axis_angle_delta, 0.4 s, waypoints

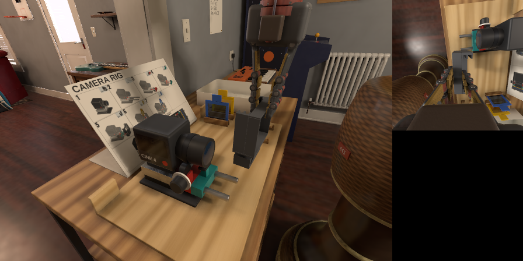R 473 137 232, 3 -1 -100, 92 -39 3, 22. Camera 542 529 394, 17 -85 -50, -98 -17 -6

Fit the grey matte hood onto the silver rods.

position: -0.8 7.5 -3.0; rotation: 0.29 0.51 0.81 1.1; gripper: 1.1
